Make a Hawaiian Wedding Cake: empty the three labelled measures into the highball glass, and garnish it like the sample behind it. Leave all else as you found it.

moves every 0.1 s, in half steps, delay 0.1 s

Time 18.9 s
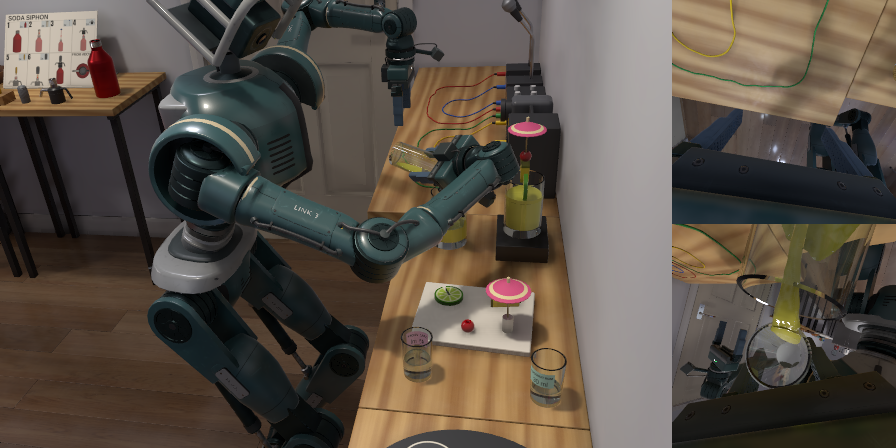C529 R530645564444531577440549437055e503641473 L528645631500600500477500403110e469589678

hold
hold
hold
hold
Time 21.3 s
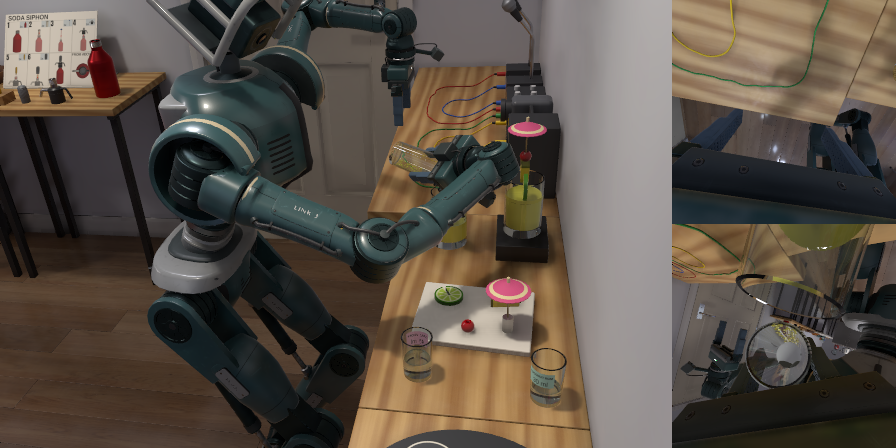C529 R530645564444531577440549437055e503641473 L528645631500600500477500403110e469589678

hold
hold
hold
hold
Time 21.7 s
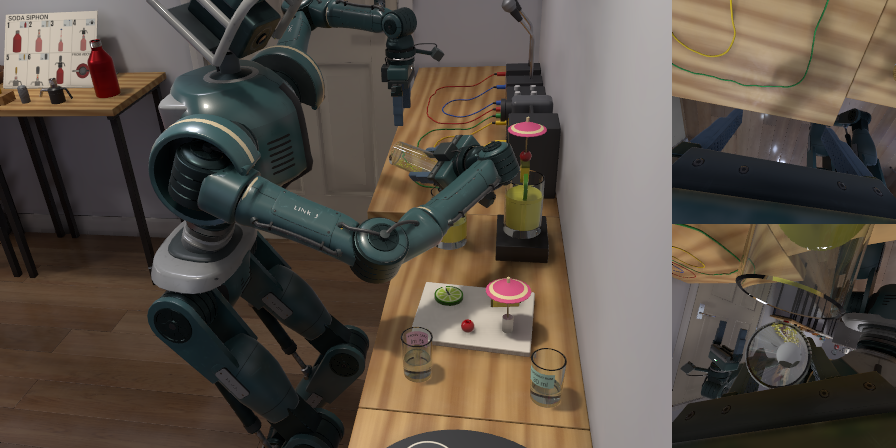C529 R530645564444531577440549437055e503641473 L528645631500600500477500403110e469589678

hold
hold
R499504503496500493500
R498510504488500484500
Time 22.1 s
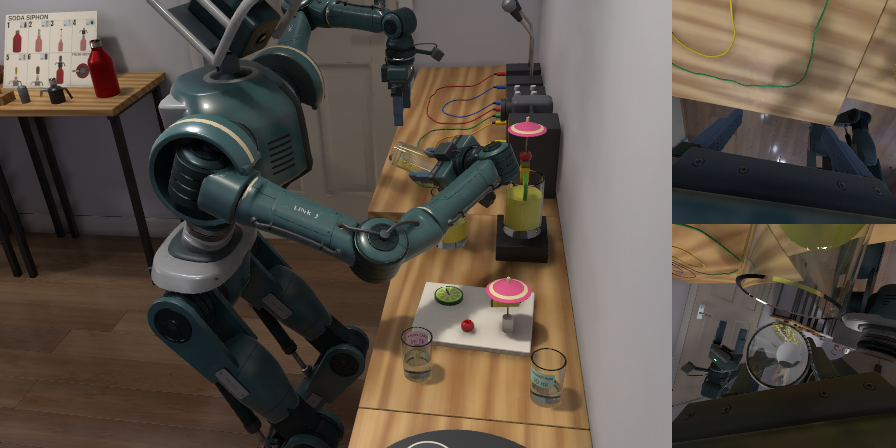C529 R530645564444531577440549437055e503641473 L528645631500600500477500403110e469589678

R495514503479500473500
R496518500473500463500
R502520499465500453500
R507520496462500448500e515430486
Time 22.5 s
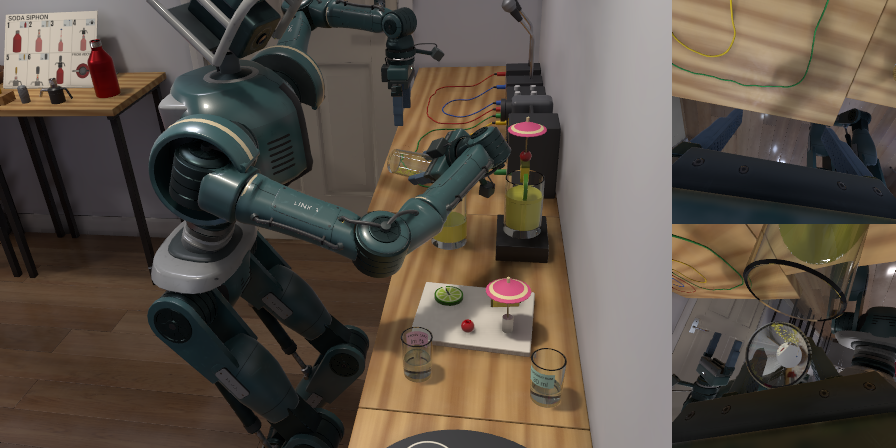C529 R529649565452551571449550430055e505636471 L528645631500600500477500403110e469589678

R509512495460500445500e514422489
R508502493459500443500e513420499
R502490496457500444500
R497484502458500446500
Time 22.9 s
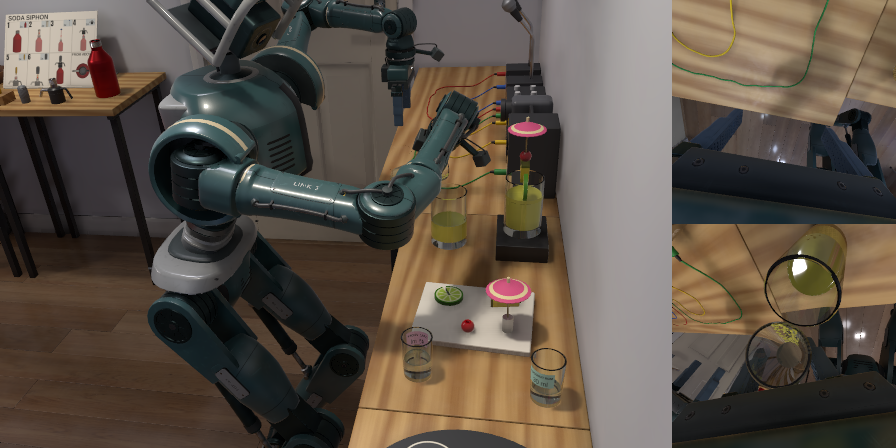C529 R531652564480583551468544416055e507621469 L528645631500600500477500403110e469589678

R487484510461500447500
R482482509462500448500
R480478486472500461500
R482476455484500477500
